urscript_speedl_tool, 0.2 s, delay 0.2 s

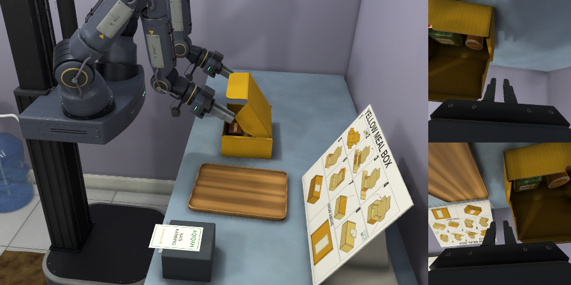R 56 629 1157, 86 49 -11, 14 -3 99, 16. L 87 629 1452, 87 49 -7, 7 3 100, 16. Base. Camera 1593, 1 53 85, 100 -2 0

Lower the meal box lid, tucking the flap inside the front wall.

speedl(in_tool([-0.109, -0.027, -0.002, -0.25, 0.42, -0.20]), a=5) # right
rq_move(255) # right
speedl(in_tool([-0.086, 0.032, -0.066, 0.21, 0.02, 0.76]), a=5) # left
rq_move(146) # left
set_base([0.000, 0.000, 0.00])
